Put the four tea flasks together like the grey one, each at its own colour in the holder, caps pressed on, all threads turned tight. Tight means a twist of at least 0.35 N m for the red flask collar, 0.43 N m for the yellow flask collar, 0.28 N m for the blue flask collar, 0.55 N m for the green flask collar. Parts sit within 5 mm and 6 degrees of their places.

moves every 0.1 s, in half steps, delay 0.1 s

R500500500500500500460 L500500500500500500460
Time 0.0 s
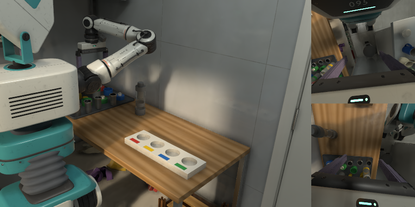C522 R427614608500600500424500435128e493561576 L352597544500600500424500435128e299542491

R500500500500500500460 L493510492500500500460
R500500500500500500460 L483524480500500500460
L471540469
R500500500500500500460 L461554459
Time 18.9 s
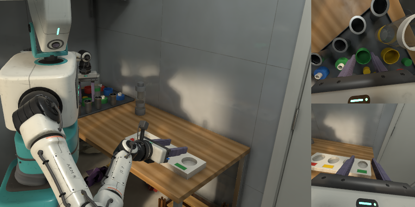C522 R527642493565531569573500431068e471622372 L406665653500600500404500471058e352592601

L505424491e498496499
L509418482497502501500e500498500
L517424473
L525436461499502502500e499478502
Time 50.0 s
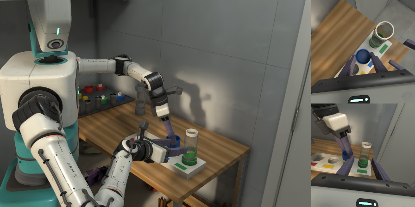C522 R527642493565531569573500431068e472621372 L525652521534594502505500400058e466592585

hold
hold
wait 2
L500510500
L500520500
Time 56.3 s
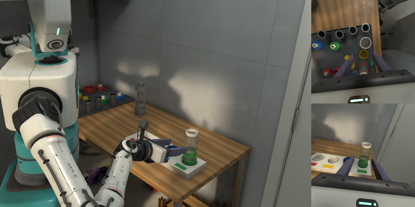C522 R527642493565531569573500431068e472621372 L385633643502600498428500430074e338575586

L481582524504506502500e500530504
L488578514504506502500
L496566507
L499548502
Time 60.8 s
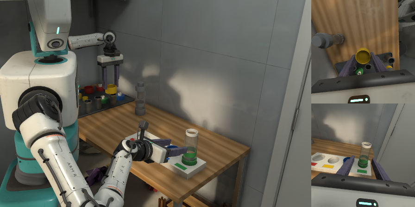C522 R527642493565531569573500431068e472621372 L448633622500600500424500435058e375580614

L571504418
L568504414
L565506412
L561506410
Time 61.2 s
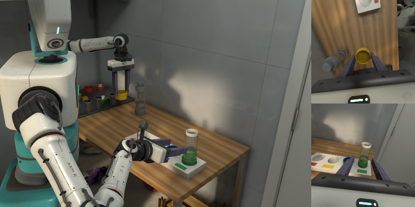C522 R527642493565531569573500431068e472621372 L464634604500600500424500435058e392582619

L561508410
L559508409e597510492
L558510408e596506485
L559508407e594506480
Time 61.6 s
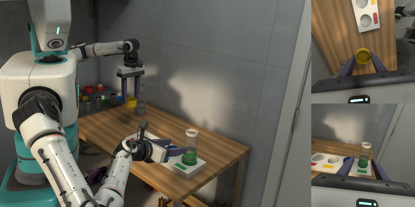C522 R527642493565531569573500431068e472621372 L477636584499600500424500435058e413585618

L559510407
L558514408
L557516410
L557518410
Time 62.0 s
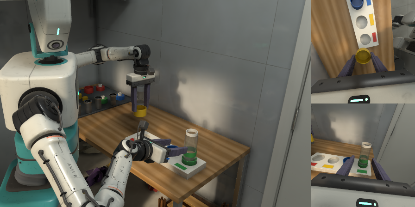C522 R527642493565531569573500431068e472621372 L490638563499600500424500435058e435587612

L558522411
L556530419
L554534431
L542540450
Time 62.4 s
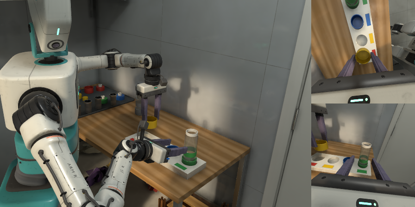C522 R527642493565531569573500431068e472621372 L502643544499600500424500435058e453590599

L530542468
L517538484
L506530494
hold
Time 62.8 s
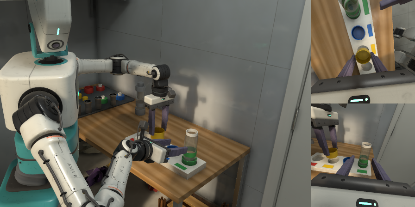C522 R527642493565531569573500431068e472621372 L509652536500600500424500435058e460594592

L499504502
hold
hold
hold
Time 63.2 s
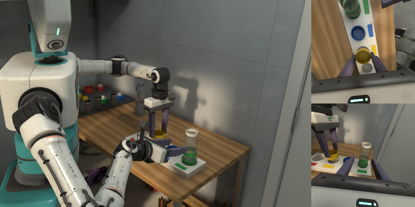C522 R527642493565531569573500431068e472621372 L509654536500600500424500435058e460595592

L500510500
L500520500
L500524500
L500520500
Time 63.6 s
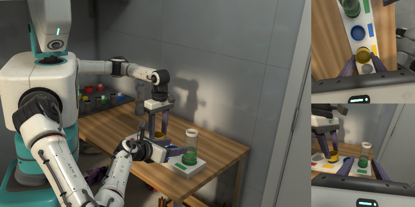C522 R527642493565531569573500431068e472621372 L509657536500600500424500435058e459596592

L500520500
L500520500
L500518500
L500516500
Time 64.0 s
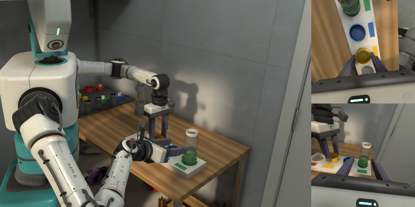C522 R527642493565531569573500431068e472621372 L509661536500600500424500435058e459598592

L500514500
L500510500
L500506500
hold
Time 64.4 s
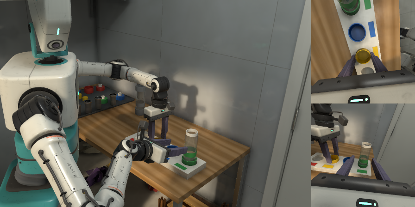C522 R527642493565531569573500431068e472621372 L509664536500600500424500435058e459599592

hold
L500502500500500500516
hold
hold
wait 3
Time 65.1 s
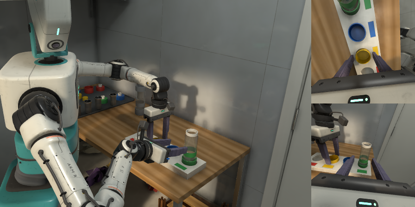C522 R527642493565531569573500431068e472621372 L509664536500600500424500435074e459599592

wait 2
L497474505500496500500
L491450513498490499500
L478444529498484499500
L465452545499478497500
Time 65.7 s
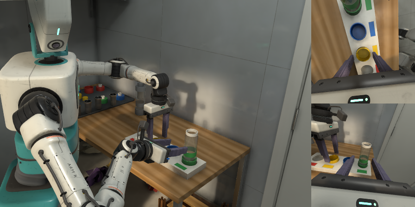C522 R527642493565531569573500431068e472621372 L508659537500600499427500432074e458597593

L453464563497470496500
L444474579496466498500
L440484584496464498500
L442492585499464497500
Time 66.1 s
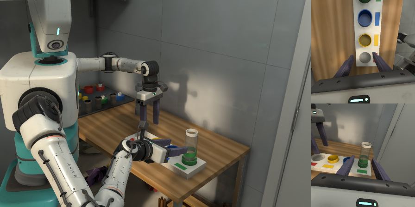C522 R527642493565531569573500431068e472621372 L499650551503600498442500418074e445594605

L444496584499464497500
L445496582497464496500
L448496581497464496500
L449498579499464497500
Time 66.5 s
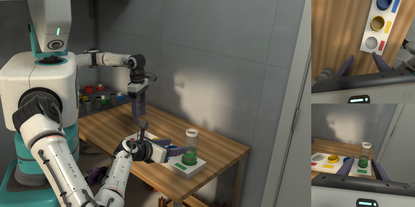C522 R527642493565531569573500431068e472621372 L486649569508600497467500406074e422591616

L452498579499464497500
L452498579499462497500
L452496579502462496500
L453496577502464496500
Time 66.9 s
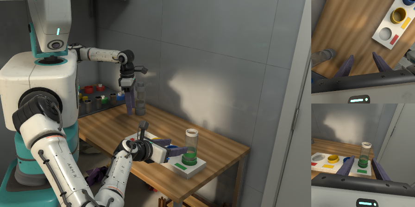C522 R527642493565531569573500431068e472621372 L476648587511599499495499400074e400587619

L455498576500464496500
L454498578500464496500
L453496577502464496500
L455496576505464496500e438484481
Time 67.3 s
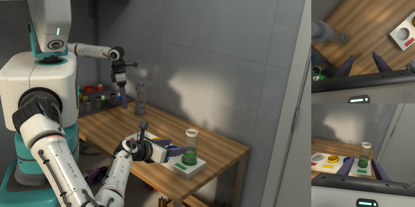C522 R527642493565531569573500431068e472621372 L465648603514599503522499403074e382581617

L455496576505464496500e443490479
L454496578502462496500
L453496577502462496500
L454496575504464497500
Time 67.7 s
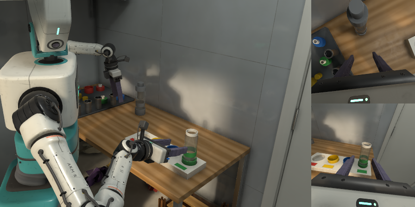C522 R527642493565531569573500431068e472621372 L455647620516598509549500413074e370577612

L453494577504464497500
L454494578504464497500
L452496579505462496500e476498485
L452496579506462497500
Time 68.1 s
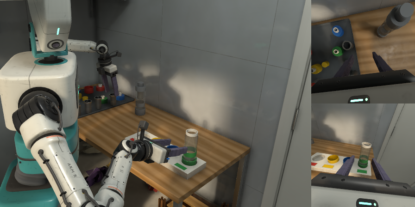C522 R527642493565531569573500431068e472621372 L445645637515598515571500429074e363575608

L452496579505464498500
L449496579505464498500
L448496581505464498500
L447496583505464498500e498502499
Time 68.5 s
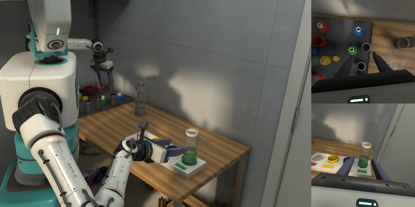C522 R527642493565531569573500431068e472621372 L434645655512597522588500452074e359574606

L447498583505464498500e506508506
L445498582505464498500
L443498585506462501500
L440502588506462501500
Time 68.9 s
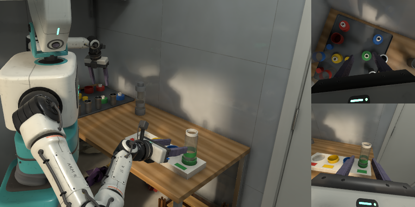C522 R527642493565531569573500431068e472621372 L423644673507596527598499478074e360575607

L439506590506464501500
L436510591506466501500
L439516585506468501500
L444524577506470501500
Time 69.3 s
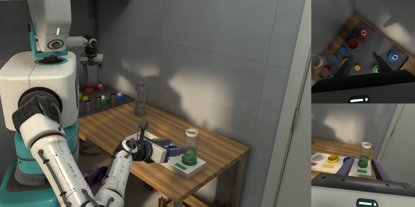C522 R527642493565531569573500431068e472621372 L409645692498595531600500506074e367576610

L455532560504480500500
L470538540504490502500
L483534523504496502500
L494528511
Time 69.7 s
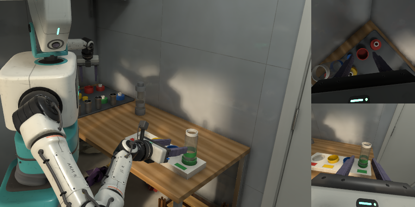C522 R527642493565531569573500431068e472621372 L399652705493594533598500522074e376579614

L498516504
hold
hold
hold
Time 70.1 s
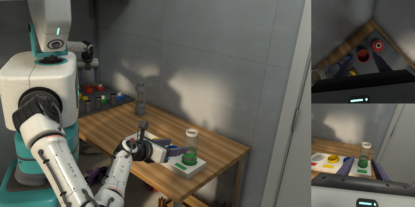C522 R527642493565531569573500431068e472621372 L398656707492594534598500522074e377580615

hold
L500516500
L500530500
L500536500
L499534502
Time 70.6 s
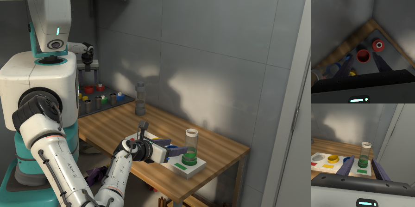C522 R527642493565531569573500431068e472621372 L398659707492594534598500522074e378580615

L500526500
L500518500
L500508500
hold
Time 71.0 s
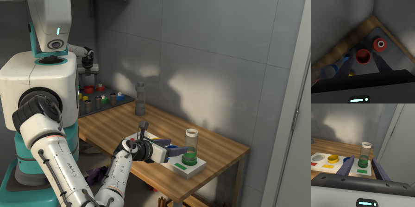C522 R527642493565531569573500431068e472621372 L398665707492594534598500522074e380581616

hold
L500500500500500500473
hold
hold
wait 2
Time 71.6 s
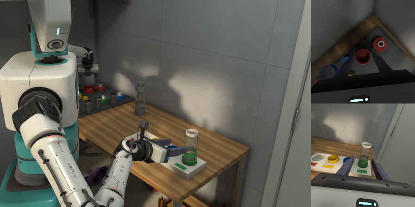C522 R527642493565531569573500431068e472621372 L398665707492594534598500522073e380581616

hold
hold
hold
L510478489500502500500
L523456478500506500500e464490488
